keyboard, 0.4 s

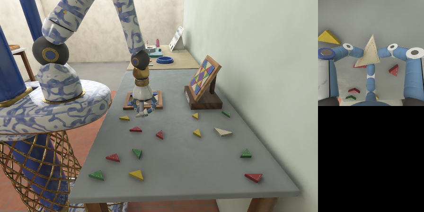R -75 423 684, 0 100 -1, 83 -1 -56, 30, tips 0 -24 132, 20 11 132, -20 11 133. Base. Camera 470, -1 49 87, 100 1 0

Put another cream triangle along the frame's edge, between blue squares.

> a35 w89 q13 x15
